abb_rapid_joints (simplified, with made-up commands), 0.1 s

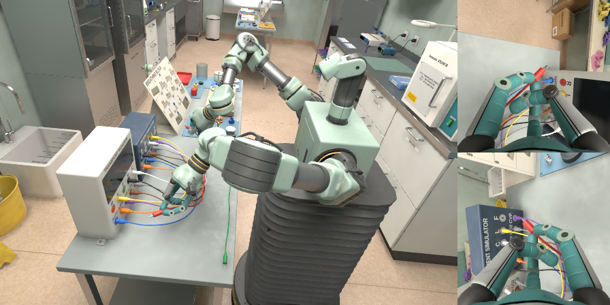R joints 126 23 -126 120 -135 102 99, 524 -200 1012, 52 -43 -74, -59 45 -67, 15, tips 0 28 102, 9 3 145, -8 3 145. L joints 126 33 -126 124 -142 103 93, 528 258 1012, 53 43 -73, 58 45 68, 15, tips 0 -29 103, 8 -2 145, -9 -3 145. Torso joints 308. Base. Camera 357 798 1614, 0 -82 -58, -100 -6 7
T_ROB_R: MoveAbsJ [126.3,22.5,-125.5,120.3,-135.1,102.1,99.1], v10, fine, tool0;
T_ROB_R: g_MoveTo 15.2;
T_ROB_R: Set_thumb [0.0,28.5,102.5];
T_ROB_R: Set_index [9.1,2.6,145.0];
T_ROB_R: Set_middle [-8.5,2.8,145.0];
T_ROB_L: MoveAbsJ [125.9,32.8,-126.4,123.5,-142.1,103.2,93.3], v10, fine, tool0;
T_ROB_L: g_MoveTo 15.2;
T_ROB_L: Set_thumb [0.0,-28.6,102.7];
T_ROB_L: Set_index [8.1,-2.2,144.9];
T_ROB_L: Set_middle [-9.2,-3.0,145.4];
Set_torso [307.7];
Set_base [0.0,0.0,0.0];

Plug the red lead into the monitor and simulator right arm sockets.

T_ROB_R: MoveAbsJ [124.5,23.0,-124.6,118.8,-137.4,91.1,92.4], v200, fine, tool0;
T_ROB_R: g_MoveTo 0.4;
T_ROB_R: Set_thumb [0.0,28.6,102.3];
T_ROB_R: Set_index [-4.2,1.1,138.6];
T_ROB_R: Set_middle [5.1,0.9,138.6];
T_ROB_L: MoveAbsJ [124.0,37.9,-125.6,122.7,-144.6,91.1,84.1], v300, fine, tool0;
T_ROB_L: g_MoveTo 0.0;
T_ROB_L: Set_thumb [0.0,-28.6,102.8];
T_ROB_L: Set_index [-5.0,-1.4,138.6];
T_ROB_L: Set_middle [4.8,-1.3,138.5];
